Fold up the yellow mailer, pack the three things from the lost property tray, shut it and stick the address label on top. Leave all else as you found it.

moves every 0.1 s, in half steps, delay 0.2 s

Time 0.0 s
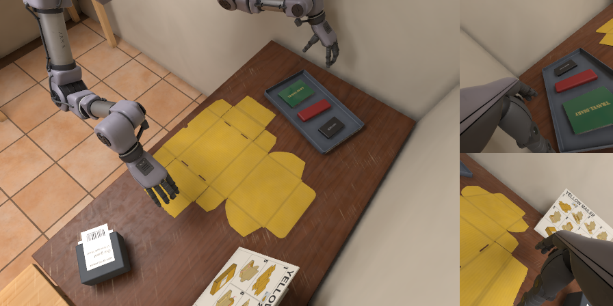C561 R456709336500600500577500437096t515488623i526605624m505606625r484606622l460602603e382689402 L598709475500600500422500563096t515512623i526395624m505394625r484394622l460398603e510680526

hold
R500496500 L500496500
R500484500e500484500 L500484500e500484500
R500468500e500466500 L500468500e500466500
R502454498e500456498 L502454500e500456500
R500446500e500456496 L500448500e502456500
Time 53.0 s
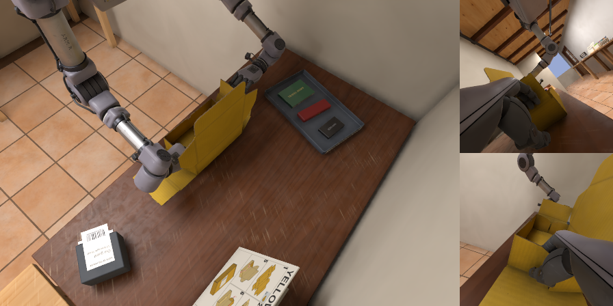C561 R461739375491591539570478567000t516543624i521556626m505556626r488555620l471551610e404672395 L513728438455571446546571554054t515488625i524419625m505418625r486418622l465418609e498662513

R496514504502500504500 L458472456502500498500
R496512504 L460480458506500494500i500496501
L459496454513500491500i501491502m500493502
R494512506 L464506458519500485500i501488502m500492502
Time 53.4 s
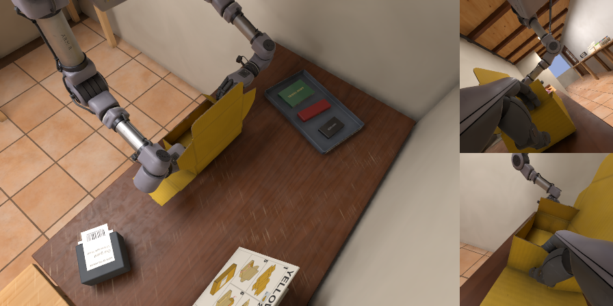C561 R461739375491592539571478567000t516542624i521555625m505556626r489554620l471551610e404672395 L504722429455572447546570555048t515488625i523426624m505424624r486418622l465418609e489664512

R494510506502502502500 L479512477523498479500
L489518489527498477500i500500499
L488520491529500476500i500502499
L490522491529500476500
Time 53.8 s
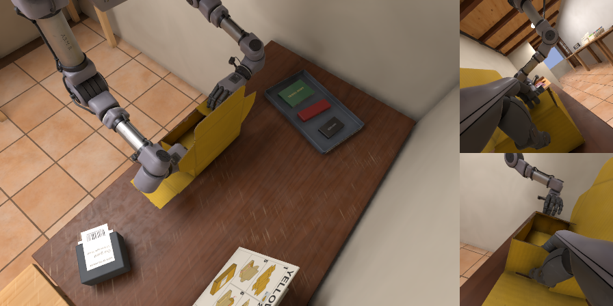C561 R461739375491591540571478567000t515541624i521554625m505557627r488556621l471551610e404672395 L498723421464582456553557563057t515488625i524416626m505417625r486418622l465418609e478666507

L492524496529500476500i500501500m500501500
L494524496529500476500m500502500
L494524496527500477500
L494520498521502483500i500502501m500502500
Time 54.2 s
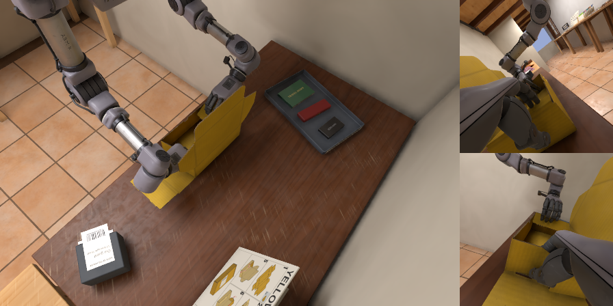C561 R461739375491591540571478567000t515541624i521554625m505557627r488556621l471551610e404672395 L497727420480595475561532573057t515488625i524417625m505416626r486418622l465418609e464668496

hold
Rr500499500 L500504504i500502500m500502499
L500502504502500498500
hold
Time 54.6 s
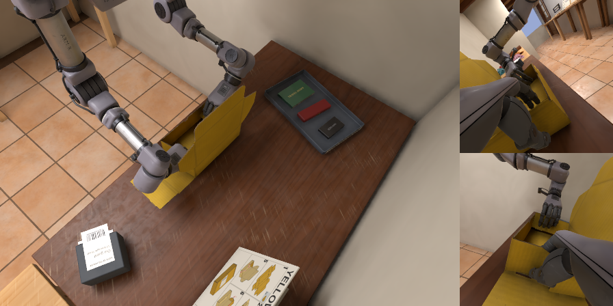C561 R461739375491591540571478567000t515541624i521554625m505557627r488557621l471551610e404672395 L496731419491599489564515576055t515489625i524418626m505417626r486418622l465418609e456667486

hold
hold
L494506498502498498500t500497500m500500501r500503500l501504500
L490512495506498496500t500496500i500501500r500505500l501505500
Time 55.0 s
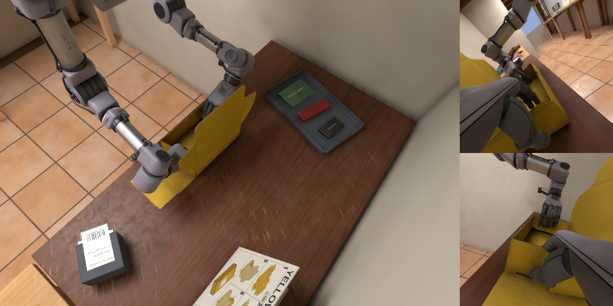C561 R461739375491591540571478567000t515541624i521554625m505557627r488556621l471551610e404672395 L496731419491599489564514576055t515489625i524418625m505418625r486418622l465418609e455667485

L492514498506500498500t500495500i500499500l501505500
L498512502506500502500t500496500i500499500r500505500l501505500
L504512504510502507500t500496500i500499500r500499500l501505500
L506512504512504509500t500496500l501505500
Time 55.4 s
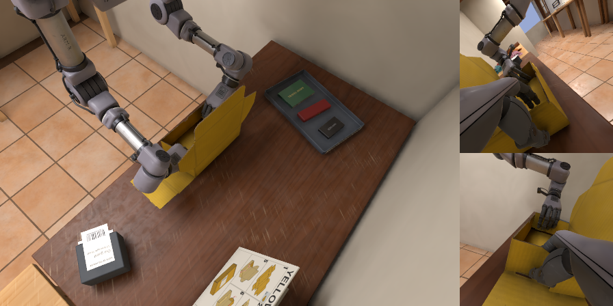C561 R461739375491591540571478567000t515541624i521554625m505557627r488557621l471551610e404672395 L495733418493599492563511577052t515485625i524419625m505418626r486422622l465422609e453667482

L506510504515504513500t500496500l501505500
L506508504519504515500t500496500l501505500
L508508504521504517500t500496500l500499500
L506508504521504517500t500496500l500499500
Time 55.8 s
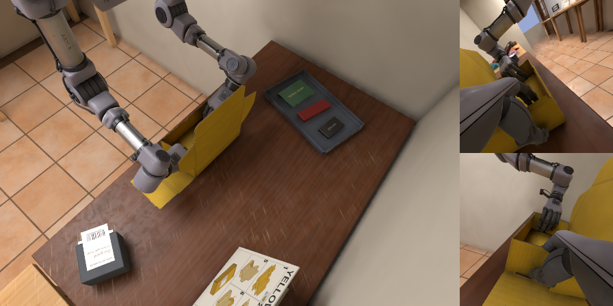C561 R461739375491591540571478567000t515541624i521554625m505557627r488556621l471551610e404672395 L496735419486599500564509576047t515481625i524418625m505418626r486420621l467428609e458668480

L506506504521504517500t500496500
L506504504521504515500t500496500
L506504504517504511500t500496500l500501500
L506504506512502509500t500496500l500501500
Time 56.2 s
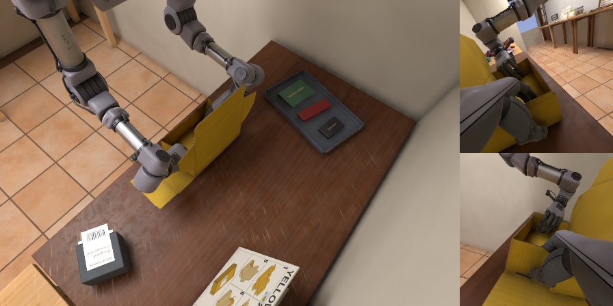C561 R461739375491591540571478567000t515541624i521554625m505557627r488556621l471551610e404672395 L497736420474595516566506575043t515476625i524418625m505418626r486421621l466426609e466670474

Rt502510497m500493497r500498499 L505502510t500496500l500501500
L507502510t500496500
L504502508t500496500l500501500
L504500508t500497500
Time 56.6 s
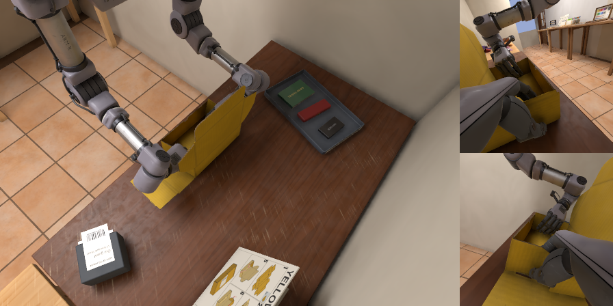C561 R461739375491591540571478567000t515541624i521554625m505557627r488556621l471551610e404672395 L498736421468592524567504574038t515471625i524418625m505418626r486420622l466424609e471671471

L502498508t500496500r500501500
L502498506t500496500r500501500
Lt500496500r500501500l500502501
Lt500496500
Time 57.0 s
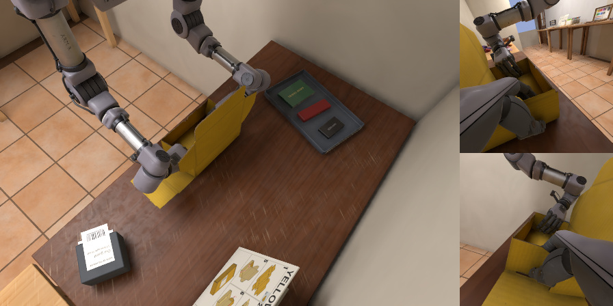C561 R461739375491591540571478567000t515542624i521554625m505557627r488556621l471551610e404672395 L498736421468591525567504574034t515467625i524418625m505418626r486419622l465422609e471671471

Lt500496500r500501500l500502500
Lt500498500l500501500
L500502504t501489496i499507500m500504499
L502512504502500502500t502478490i499513499m500507498r500503500l500502500
L502522502504500504500
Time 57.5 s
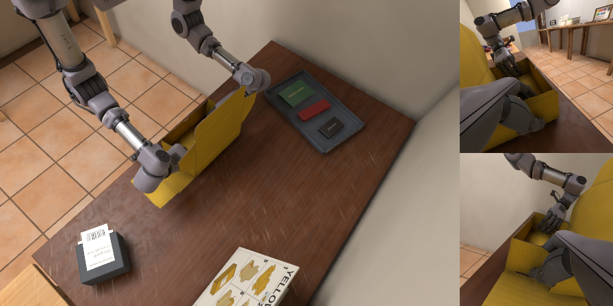C561 R461739375491591540571478567000t515542624i521554625m505557627r488556620l471551610e404672395 L498736422468591525567503574030t515463625i524418625m505418626r486418622l465421609e471671471

L500526502506498504500t502482492m500506499
L498528502508496508500t501485494i500506499r500503500l500502500
L498530502509496513500t500487495m500503500l500502500
L496530502511494515500t499488495i500504499
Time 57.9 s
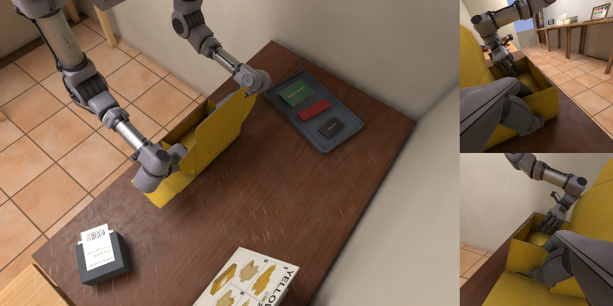C561 R461739375491591540571478567000t515542624i521554625m505557627r488556621l471551610e404672395 L499737422470592526569503572020t517459623i523424625m505422625r486421622l466423609e472671470

Lt499489496i500503500m500501500r500502500l500502500
L496528504i500502500
L496524504t498489496r500502500
Lr500502499
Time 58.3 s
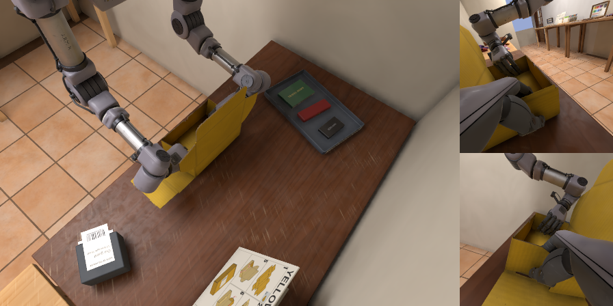C561 R461739375491591540571478567000t515542624i521554625m505557627r488556620l471551610e404672395 L499737421471592525569502572020t518460623i523425625m505424625r487423622l466425609e472671470

Lt498489496
hold
Lt498490496i500501500r500501500
hold
Rt501509497r500499500 Lt499486495i500503500m500501500
L496516504509496511500t500476489i499509498m500504499r500503500
L494510504506498506500t502469484i499514497m500507499r500504499
L494502504504498506500t502469484r500505499
L492498502502498504500t502469484i499514497m500506499l500503500
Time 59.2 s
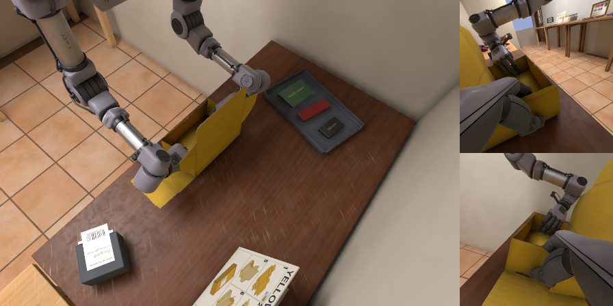C561 R461739375491591540571478567000t515542624i521554625m505557627r488556621l471551610e404672395 L499737422472593525570501572019t518459623i523426625m505424625r487424621l466425609e471671470

L492494500m500506498r500504500
L496492498l500502500
L498494496l500499500
L498496496r500504499
